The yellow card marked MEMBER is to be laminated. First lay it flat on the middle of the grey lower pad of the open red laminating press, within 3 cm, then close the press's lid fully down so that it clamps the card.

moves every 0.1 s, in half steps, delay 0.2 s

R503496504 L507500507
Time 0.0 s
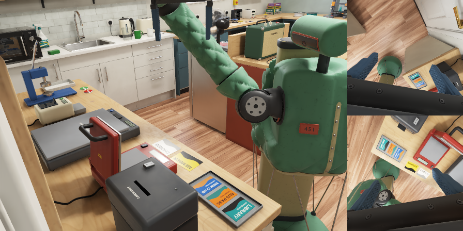C527 R504531412500600500401500513110e495514533 L575534286500600500401500514109e647535374

hold
R504498501
L505502505e488510498
Le495504495
Le495504493
Le491504493
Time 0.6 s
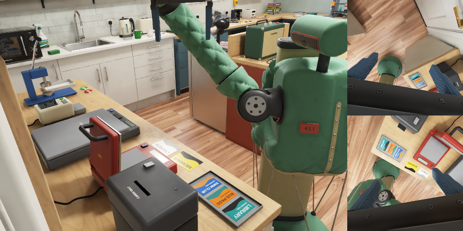C527 R504531412500600500401500513110e495514533 L575534286500600500401500514109e648534374

Le493500493
Re488490490 Le495498493
Re489488492 Le497496492
Re487486492 Le498494490
Re486486490 L505496503e500490490
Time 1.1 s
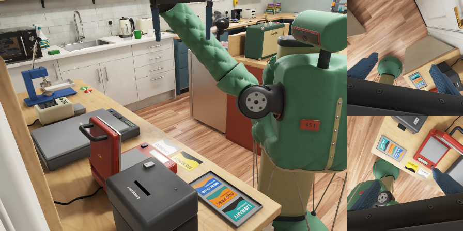C527 R504531412500600500401500513110e494511533 L575535286500600500401500514109e654529372

Re486484490 Le498490490
R503498504e487482492 L503498504e498490488
Re485482492 Le500488488
R502498502e484480490 Le502484488
Re484478490 Le502484488
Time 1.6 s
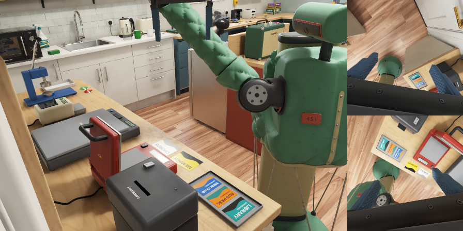C527 R504531412500600500401500513110e492507535 L575534286500600500401500514109e660522370

Re484478490 Le502484486
Re482478491 Le500484488
Re482476491 L503498504e500480486
Re482474491 Le500482486
Re482472491 Le500482486
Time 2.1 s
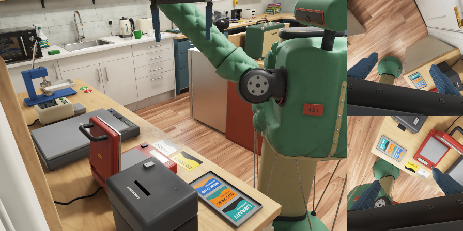C527 R504531412500600500401500513110e489501536 L575535286500600500401500514109e667513368

Re482472491 Le500478486
Re482470489 Le500478486
Re482472489 Le497482484
Re482472489 Le497480484
Re482470489 Le496478486
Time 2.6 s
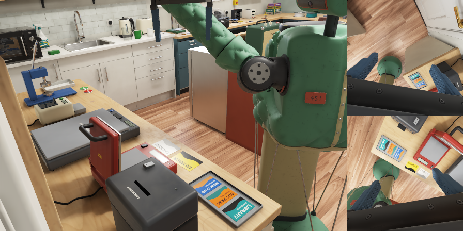C527 R504531412500600500401500513110e485493536 L575535286500600500401500514109e672503365

Re482470487 Le496480486
Re488484486 Le488498488
Re484478486 Le492490487
Re482468487 Le496478486
Re488484486 L505498503e490496489
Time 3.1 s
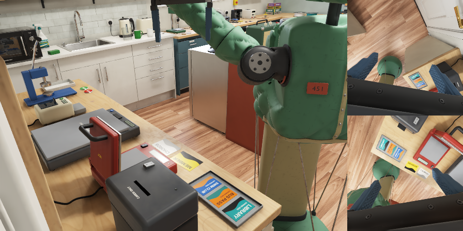C527 R504531412500600500401500513110e483487537 L575535286500600500401500514109e676497363

Re484478486 Le490490487
Re481468485 Le492480487
Re481470485 Le492482485
Re483472484 Le490484485
Re483470484 Le490484485
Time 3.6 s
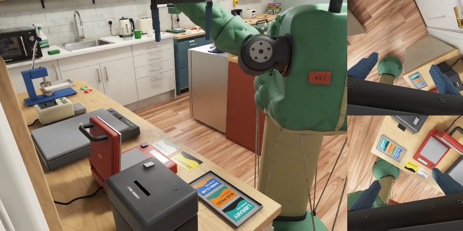C527 R504531412500600500401500513110e480480537 L575535286500600500401500514109e679489361

Re483470482 Le490484485
Re483468482 Le490482485
Re483470482 Le490484485
Re483470482 Le488486486
Re483470480 Le488486486
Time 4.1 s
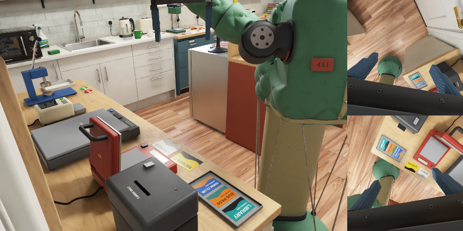C527 R504531412500600500401500513110e477472536 L575535286500600500401500514109e681481358

R503496504e483470480 Le488484486
Re483468480 Le488484486
Re484466478 Le486484486
Re484468476 Le486486486
Re482470477 Le486486486
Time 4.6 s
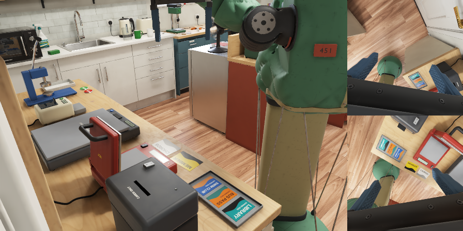C527 R504531412500600500401500513110e474463535 L575535286500600500401500514109e682473356

Re482470477 Le484486488
Re484472476 Le484488488
Re484474476 L503494504e484492488
Re484478476 Le484496488
Re484480476 Le484496488
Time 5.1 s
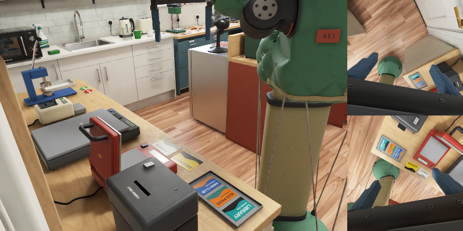C527 R504531412500600500401500513110e472454533 L575535286500600500401500514109e683465354

Re486482476 Le482498491
Re486484478 Le482498491
Re486486478 Le482500491
Re486488478 Le482502491
Re486490478 Le482504491
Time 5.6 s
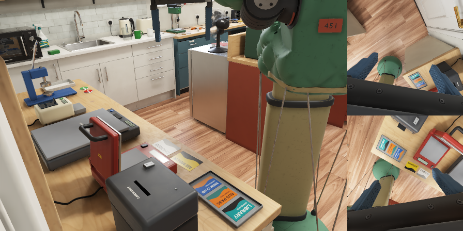C527 R504531412500600500401500513110e470448531 L575535286500600500401500514109e683460352

R503494504
Re487494480 Le483506493
hold
hold
Re489500480 Le481510495
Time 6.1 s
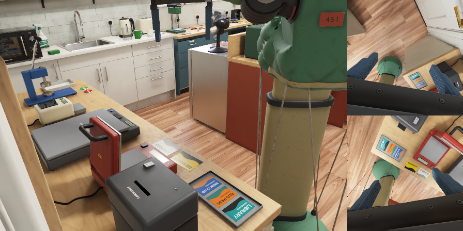C527 R504531412501600500401501513110e469444530 L575534286500600500401500514109e684458351

L502492502
hold
L505498503
hold
hold
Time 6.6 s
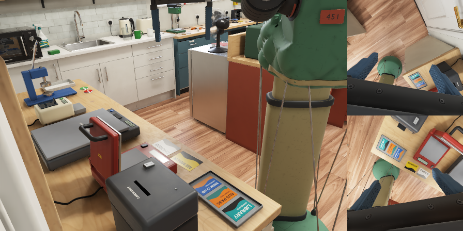C527 R504531412500600500401500513110e469442530 L575535286500600500401500514109e683456351

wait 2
R502498502e486496478 L503498504e483508493
Re484488474 Le482502491
Re483482472 Le482498489
Re481482471 Le480498489
Re481480471 Le480494489
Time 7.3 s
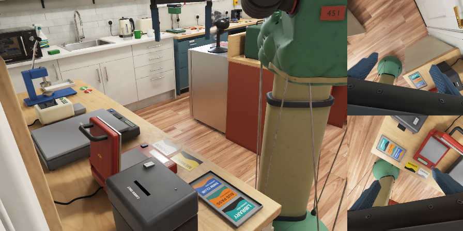C527 R504531412500600500401500513110e468440529 L575534286500600500401500514109e684455350

R505496503e481482471 Le480496489
Re481484471 Le480498489
Re481486473 L504494501e480500491
Re484492476 Le481504493
R503494504
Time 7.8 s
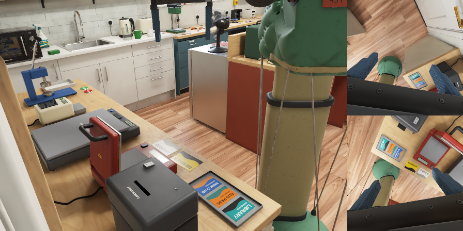C527 R504531412500600500401500513110e466433526 L575535286500600500401500514109e683449349

L503496504
hold
hold
hold
R499520504500494502460
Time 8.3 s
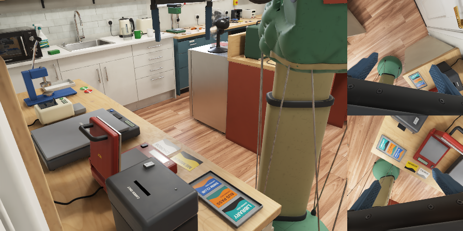C527 R504531412500600500401501513110e465431525 L575534286500600500401500514109e683448348

R491546507500488502460
R484570513500484500460
R480588517500482500460
R481594519499480504460
R481596521499480504467
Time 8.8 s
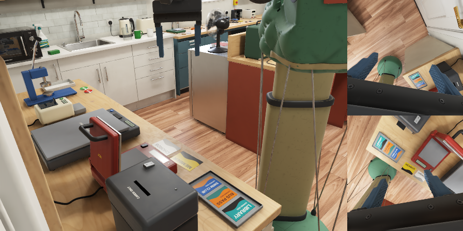C527 R501544414500600500400500504067e462434523 L575534286500600500401500514109e683448348

R484596527499482506500
R486594529499482506500
R489596532499482506500
R489596532499482508500
R494596535497482509500
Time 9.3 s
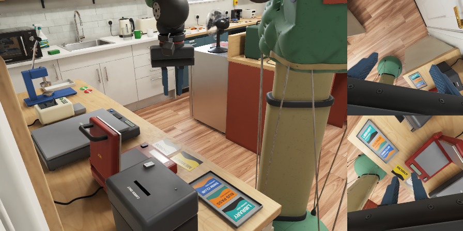C527 R496571420496600499401496485027e457442516 L575534286500600500401500514109e683448348

R496596537498482511500
R498592539498484511500
R501594544496484511500
R503592546496482513500
R507588545494480515500
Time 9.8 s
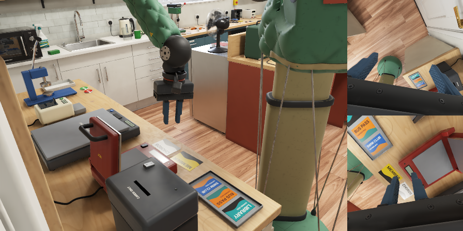C527 R494599430488599496406488469027e450456509 L575534286500600500401500514109e683448348

R512590547493478517500
R514586548491478518500
R518582548489476520500
R519572544487476522500
R522560537485478523500
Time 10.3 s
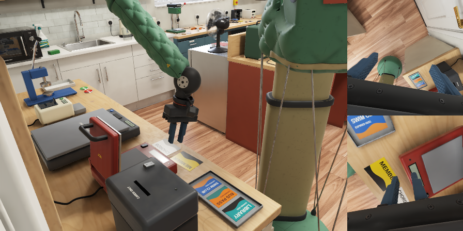C527 R496625442476596486416472453027e444477505 L575534286500600500401500514109e683448348

R523546529485478523500
R517526518487482518500
R514514510490488512500
R507504505
R503500504498498502500
